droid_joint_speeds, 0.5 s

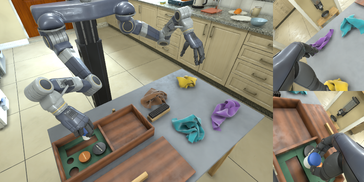R joints -13 52 48 90 -4 -112 -65, 539 -260 125, -1 1 -100, 81 58 0, 27, tips 15 24 124, 24 67 126, 6 65 125, -10 43 56, -22 42 51. L joints 71 67 -48 102 61 -96 10, 474 389 229, 0 0 -100, -100 0 0, 96, tips 15 12 123, 21 -106 124, 4 -106 125, -13 -107 122, -28 -104 102. Torso joints 538. Base. Camera 975 -264 654, -65 39 -65, 53 85 -3

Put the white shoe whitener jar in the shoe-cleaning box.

[0.60, 0.37, -0.16, -0.96, 0.05, 0.18, -0.41, 0.87, 0.000, 0.000, 0.000, 0.000, 0.000, 0.000, 0.000, 0.000, 0.000, 0.000, 0.000, 0.000, 0.000, 0.000, 0.000, 0.00, 0.00, 0.00, 0.00, 0.00, 0.00, 0.00, 0.00, 0.000, 0.000, 0.000, 0.000, 0.000, 0.000, 0.000, 0.000, 0.000, 0.000, 0.000, 0.000, 0.000, 0.000, 0.000, 0.000, 0.000, 0.000, 0.000]
